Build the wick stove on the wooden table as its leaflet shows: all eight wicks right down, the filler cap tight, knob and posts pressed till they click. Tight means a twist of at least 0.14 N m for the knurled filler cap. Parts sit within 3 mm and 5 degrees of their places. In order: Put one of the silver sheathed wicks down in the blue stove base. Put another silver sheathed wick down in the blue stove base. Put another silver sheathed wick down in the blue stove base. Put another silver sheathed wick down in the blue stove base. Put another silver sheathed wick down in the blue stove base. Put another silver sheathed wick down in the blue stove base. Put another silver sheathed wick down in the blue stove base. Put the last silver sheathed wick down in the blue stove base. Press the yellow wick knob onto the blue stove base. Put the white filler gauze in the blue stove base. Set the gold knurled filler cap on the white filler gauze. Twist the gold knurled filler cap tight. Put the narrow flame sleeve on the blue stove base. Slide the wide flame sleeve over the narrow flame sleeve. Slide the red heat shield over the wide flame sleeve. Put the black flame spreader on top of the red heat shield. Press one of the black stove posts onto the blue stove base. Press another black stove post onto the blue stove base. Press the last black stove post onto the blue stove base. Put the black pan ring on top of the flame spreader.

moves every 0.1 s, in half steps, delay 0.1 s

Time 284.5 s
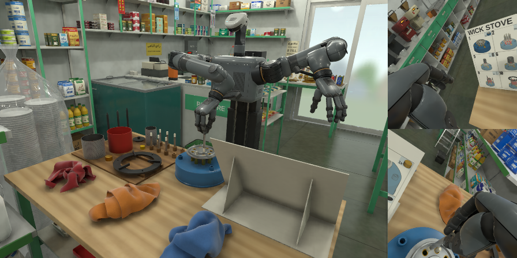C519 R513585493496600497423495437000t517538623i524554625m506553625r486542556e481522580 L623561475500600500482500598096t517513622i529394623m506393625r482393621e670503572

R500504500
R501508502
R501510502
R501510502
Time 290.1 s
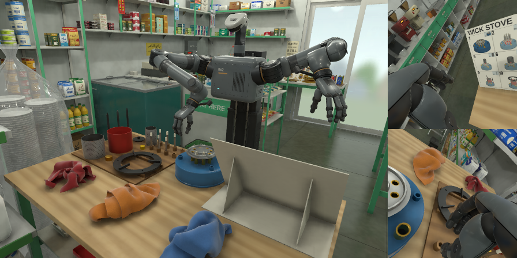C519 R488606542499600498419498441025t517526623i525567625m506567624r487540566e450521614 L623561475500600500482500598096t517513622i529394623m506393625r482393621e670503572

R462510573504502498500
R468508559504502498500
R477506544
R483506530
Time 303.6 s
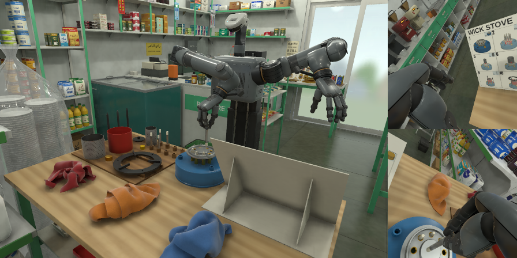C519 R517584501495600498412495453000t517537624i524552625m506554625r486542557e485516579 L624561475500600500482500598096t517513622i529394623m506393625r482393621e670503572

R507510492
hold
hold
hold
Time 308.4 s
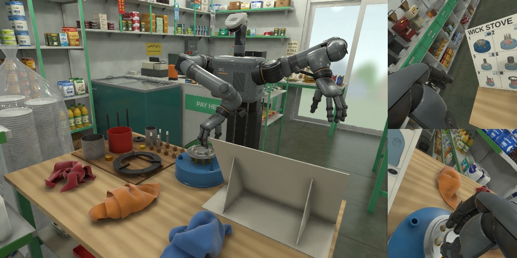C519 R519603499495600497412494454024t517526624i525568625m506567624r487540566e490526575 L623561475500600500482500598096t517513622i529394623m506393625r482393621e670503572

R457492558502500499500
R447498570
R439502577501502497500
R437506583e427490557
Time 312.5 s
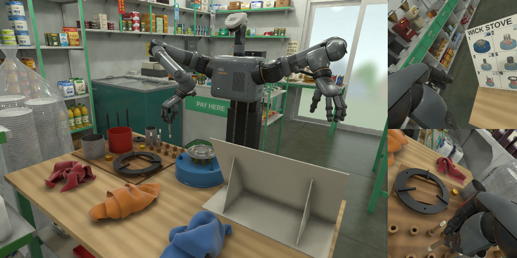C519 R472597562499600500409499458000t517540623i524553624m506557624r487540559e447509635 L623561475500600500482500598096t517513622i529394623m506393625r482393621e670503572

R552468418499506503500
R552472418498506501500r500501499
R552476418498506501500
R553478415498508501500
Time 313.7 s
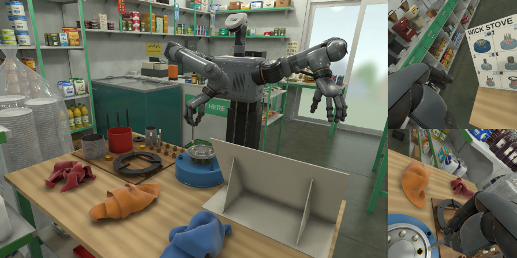C519 R503584512495600499404494471000t517540624i524553624m506557624r487542557e476512585 L623561475500600500482500598096t517513622i529394623m506393625r482393621e670503572

hold
hold
hold
hold
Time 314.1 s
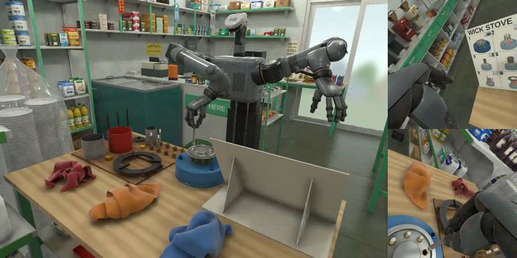C519 R503586510494600498404494472000t517540624i524553624m506557624r487542557e478513584 L623561475500600500482500598096t517513622i529394623m506393625r482393621e670503572

R500502500
R503506501t500509496i500497499r500501499
R503510501
R504510500
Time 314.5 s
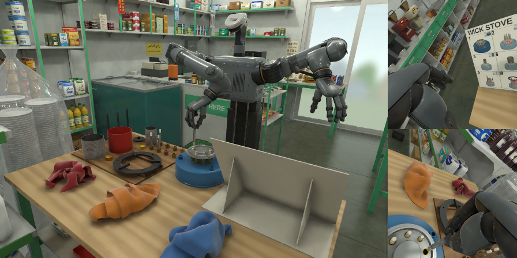C519 R504586510494600498404494472000t517540623i524553624m506557624r486543557e478513584 L623561475500600500482500598096t517513622i529394623m506393625r482393621e670503572

R504510500
R504510500
R501510502
R496508502
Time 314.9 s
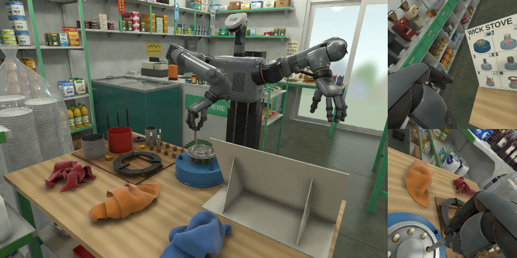C519 R505589510494600498404494471000t517540623i524553624m506557624r486543556e478514583 L623561475500600500482500598096t517513622i529394623m506393625r482393621e670503572

R493508503
R493510503
R496510502
R502510499
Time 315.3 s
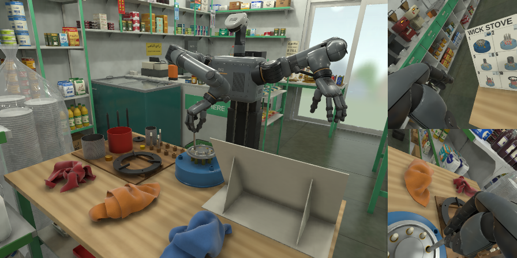C519 R503591511494600498404494472000t517540623i524553624m506557624r486543556e478515583 L623561475500600500482500598096t517513622i529394623m506393625r482393621e670503572

R504510498
hold
hold
hold
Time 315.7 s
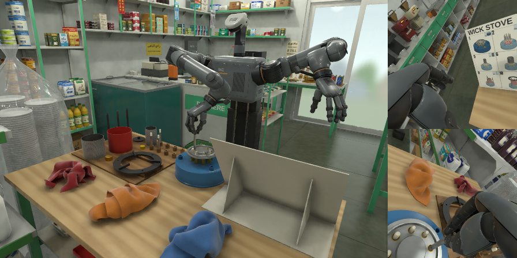C519 R504593510494600498404494471000t517540623i524553624m506557624r486543556e478516583 L623561475500600500482500598096t517513622i529394623m506393625r482393621e670503572

R501520502
R500542500
R500558500
R500560500
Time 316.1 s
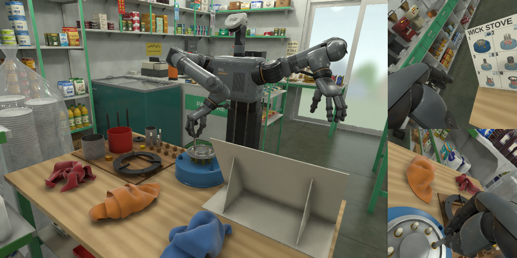C519 R504599510494600498404494471000t517540623i524553624m506557624r486543556e479519582 L623561475500600500482500598096t517513622i529394623m506393625r482393621e670503572

R502548499m500492496
R500530500
R500514500
R501504502
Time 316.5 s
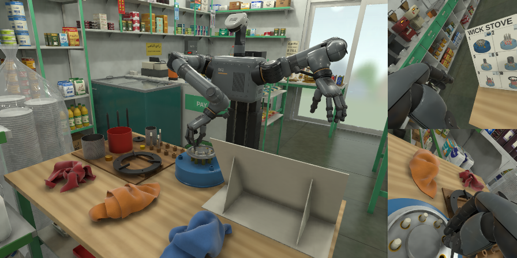C519 R504608510494600498404494472000t517540623i524553624m506557624r486543556e480524580 L623561475500600500482500598096t517513622i529394623m506393625r482393621e670503572

hold
hold
Rt500507498i500498499m500494497
Rt500502499i500499500m500498499
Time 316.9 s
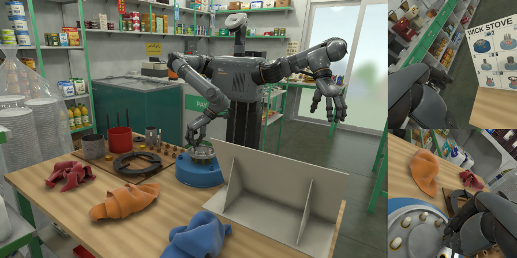C519 R504608510494600498404494471000t517540623i524553624m506557624r486543556e480524580 L623561475500600500482500598096t517513622i529394623m506393625r482393621e670503572

Rt500499500i500501500m500501500
Rt500499500i500501500m500501500
Rt500498500i500502500m500502500
Rt500498500i500503500m500502500
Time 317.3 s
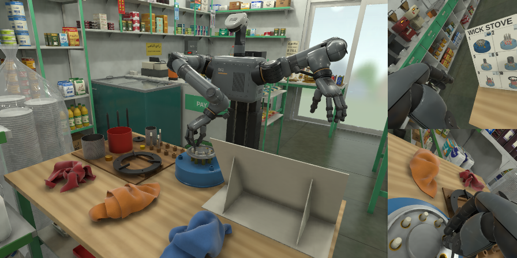C519 R504608510494600498404494471001t516538623i524554624m506558624r486543556e480524580 L623561475500600500482500598096t517513622i529394623m506393625r482393621e670503572

R500500500t500494500i501509500m500506500r500499502
Rt500490500i501514500m500511500r500499505
Rm500508500r500499505
Ri501506500m500503500r500499505
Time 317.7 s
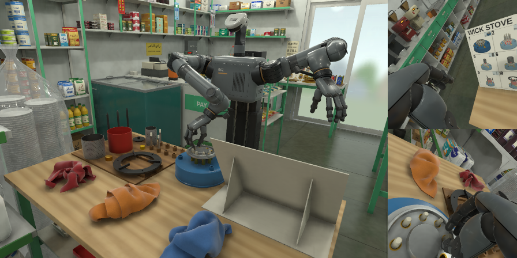C519 R504608510494600498404494471018t516531623i525565624m506567624r487542559e480524580 L623561475500600500482500598096t517513622i529394623m506393625r482393621e670503572

Ri500501500m500499500r500499505
Rr500499504
R500496500r500499503
R500484500
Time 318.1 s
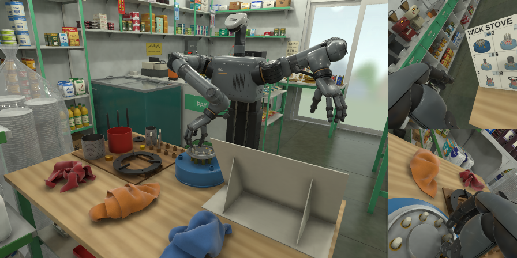C519 R504608510494600498404494471024t516527623i525568624m506567624r487541565e480524580 L623561475500600500482500598096t517513622i529394623m506393625r482393621e670503572

R496470502r500500501
R489470510r500500501
R477476522
R462486538502496499500
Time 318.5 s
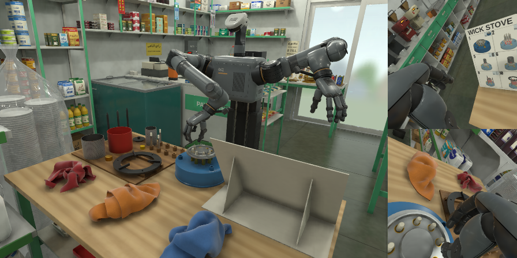C519 R502603512494600498404494471024t516527623i525568624m506567624r487540567e478521582 L623561475500600500482500598096t517513622i529394623m506393625r482393621e670503572

R448494549501494497500
R435502559501494497500
R428508567501494497500
R429510569501494497500
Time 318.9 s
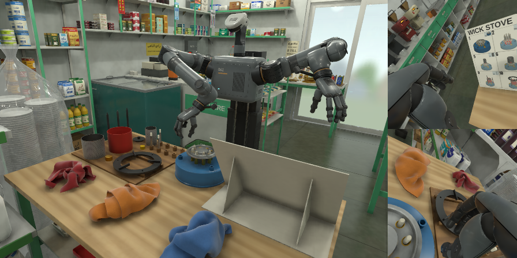C519 R490602523496600498406496467024t516527623i525568624m506567624r487540567e467517591 L623561475500600500482500598096t517513622i529394623m506393625r482393621e670503572

R429512569502492499500
R427514570504492498500
R426514568503494496500
R428514567501494497500
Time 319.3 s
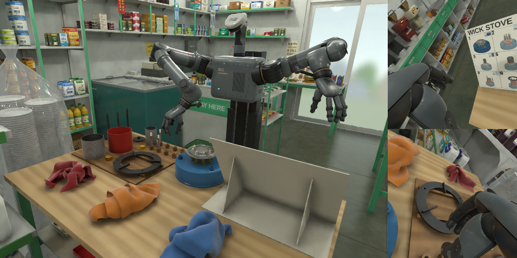C519 R474605539498600499408498462024t516527623i525568624m506567624r487540567e454514608 L623561475500600500482500598096t517513622i529394623m506393625r482393621e670503572

R431512566502494499500
R441510557502494499500
R452510547501494497500
R463508535
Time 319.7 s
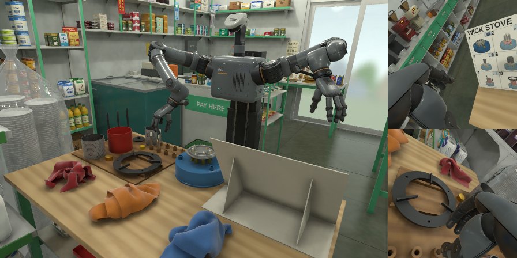C519 R460607552500600500410499457024t516527623i525568624m506567624r487540567e447513627 L623561475500600500482500598096t517513622i529394623m506393625r482393621e670503572

R474506524500498500500
R487502510
hold
hold
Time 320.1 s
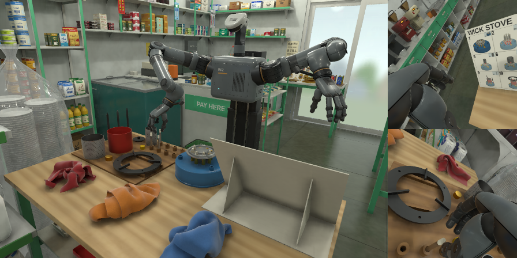C519 R456609557500600500410500456024t516527623i525568624m506567624r487540567e446513635 L623561475500600500482500598096t517513622i529394623m506393625r482393621e670503572

R500504500t500501500i500499500m500498500
R498510501t500503500i500497500m500495500
R498514501
R500518500t500503500i500497500m500495500
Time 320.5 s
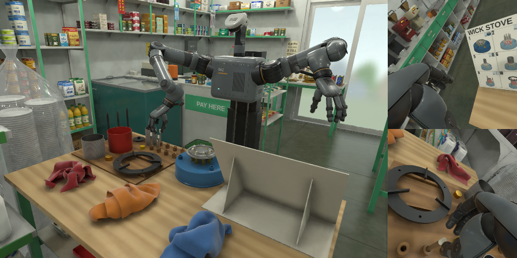C519 R456610557500600500410500456020t516529623i525566624m506564624r487540567e446513635 L623561475500600500482500598096t517513622i529394623m506393625r482393621e670503572

R500526500t500503500i500497500m500495500
R500528500i500497500m500495500e500508482
R500522500t500503500i500497500m500495500
R500512500i500497500m500495500
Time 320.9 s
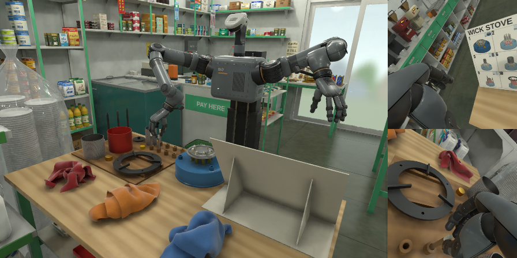C519 R455615557500600500410500456012t516532623i525562624m506558625r487540567e446515632 L623561475500600500482500598096t517513622i529394623m506393625r482393621e670503572

Rt500503500i500497500m500495500
R500500500t500503501i500497501m500495500
Rt500503501i500496501
Rt500504500i500495500
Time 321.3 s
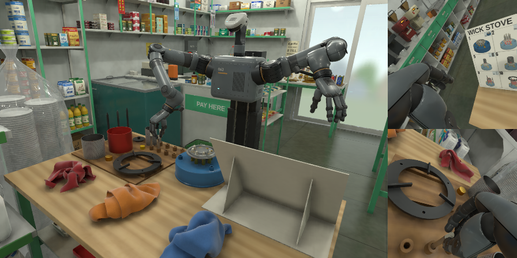C519 R455616557500600500410500456004t517535624i525559625m506552625r487540567e446516631 L623561475500600500482500598096t517513622i529394623m506393625r482393621e670503572

R500498500t500506500i499493500
R500484500t501504499i500497499m500499499
R500466500t501508497i500496498m500497498r500500498
R504450498t502512495i500494496m500495497r500500497
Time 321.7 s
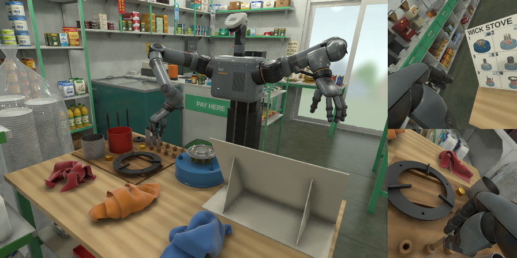C519 R455614556500600500410500456001t516537624i524556626m506551624r487540567e446515632 L623561475500600500482500598096t517513622i529394623m506393625r482393621e670503572

R508440494
R525440482500502500500t502510497i499491497m500497499r500500497
R542444467501504502500r500500497
R560452454501506502500m500497499r500500497
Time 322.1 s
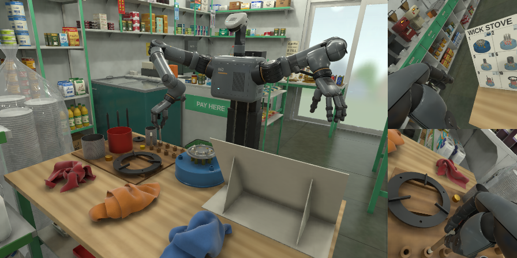C519 R459601554500600499410499457000t516540623i524558625m506548623r487540563e447510634 L623561475500600500482500598096t517513622i529394623m506393625r482393621e670503572

R573460443501506502500t502509497r500500497e523484423
R578466441501506502500e530486415
R578470441499506503500r500501497e537492414
R580474440498504501500e542496416
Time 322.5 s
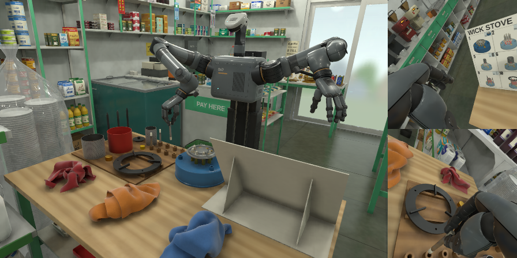C519 R475593541498600500408498461000t516539623i524557625m506547623r487540560e452507619 L623561475500600500482500598096t517513622i529394623m506393625r482393621e670503572

R580478440498504501500
R580480440499506503500r500501499
R582480439499506503500
R581482437498506501500
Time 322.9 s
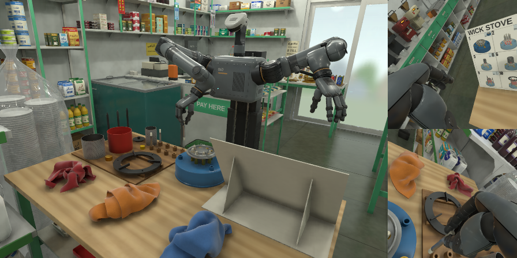C519 R493588528496600499406496465000t516539623i524557625m506547623r487542557e462507600 L623561475500600500482500598096t517513622i529394623m506393625r482393621e670503572

R580484440498506501500
R578486441498504501500
R576490442498504501500
R569494450498504501500
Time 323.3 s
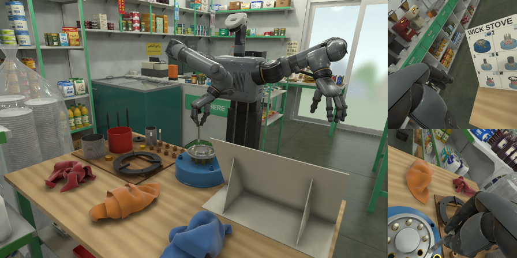C519 R510584514495600499405495469000t516539623i524557625m506547623r487542557e478509585 L623561475500600500482500598096t517513622i529394623m506393625r482393621e670503572

R555500458498504501500
R537506471
R523510483
R510508493500500500500t501507498i499492497m500499500r500501499
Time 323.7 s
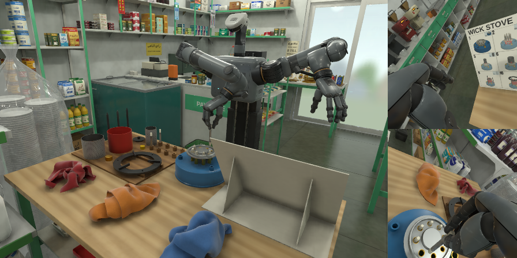C519 R521585506495600499404494472000t516539623i524557625m506547623r487542557e491512577 L624562475500600500482500598096t517513622i529394623m506393625r482393621e670503572

Rt501505498i499493497m500500501
Rm500500499
Rm500500499
R500500500
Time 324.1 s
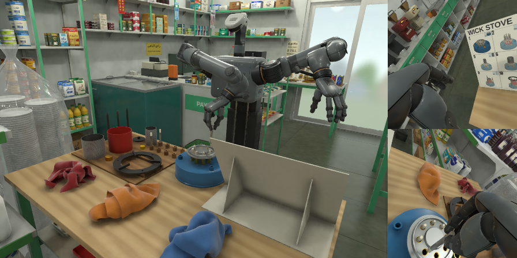C519 R522585505494600499404494472000t516538623i524557625m506547622r486543556e493513576 L623561475500600500482500598096t517513622i529394623m506393625r482393621e670503572

R499504498
R501510497
R501512497
R501510497
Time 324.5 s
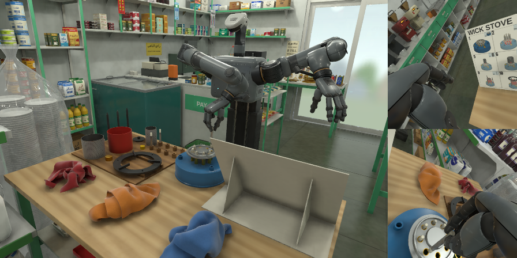C519 R522587505495600499404494472000t516538623i524557625m506547622r486543556e493514576 L623561475500600500482500598096t517513622i529394623m506393625r482393621e670503572

R501510497
R500510500
R496510502
R495510503
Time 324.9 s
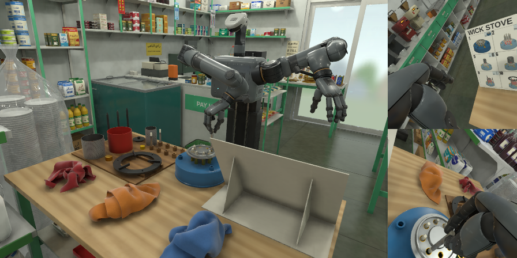C519 R522589504494600499404494472000t516538623i524557625m506547622r486543556e494515576 L623561475500600500482500598096t517513622i529394623m506393625r482393621e670503572

R495508503
R496508502
R498510501
R502510499
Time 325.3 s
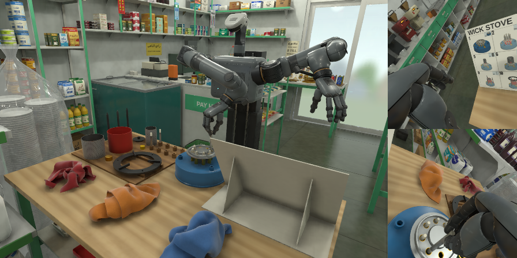C519 R521591505494600499404494472000t516538623i524557625m506547622r486543556e493516576 L623561475500600500482500598096t517513622i529394623m506393625r482393621e670503572

R502508499
hold
hold
R501520502
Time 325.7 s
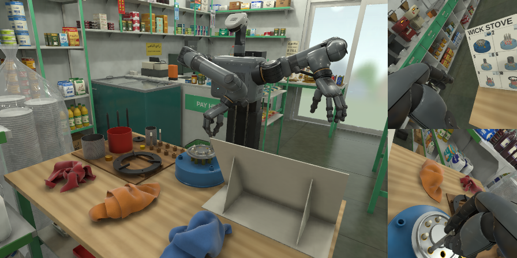C519 R522593505494600499404494472000t516538623i524557625m506547622r486543556e494517575 L623561475500600500482500598096t517513622i529394623m506393625r482393621e670503572

R502542504
R503556505
R503558505
R502548504
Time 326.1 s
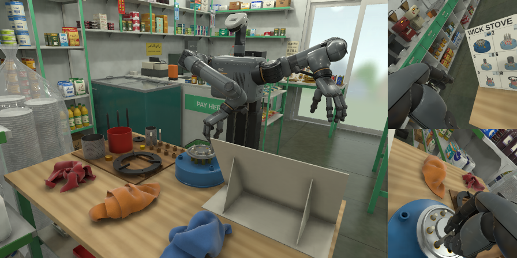C519 R522602505494600499404494472000t516538623i524557625m506547622r486543556e495521574 L623561475500600500482500598096t517513622i529394623m506393625r482393621e670503572

R500530504
R501514502
hold
Rt502507498m500499500
